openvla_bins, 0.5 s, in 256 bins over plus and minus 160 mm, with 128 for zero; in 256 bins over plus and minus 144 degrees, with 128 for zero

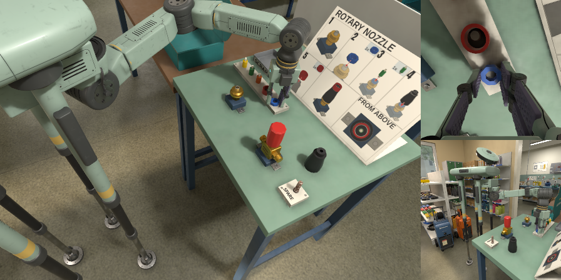R 223 -140 951, -3 61 80, 100 3 2, 30. Base. Camera 1543, 4 -61 -79

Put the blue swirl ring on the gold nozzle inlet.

107 105 101 128 130 130 55 128 128 128
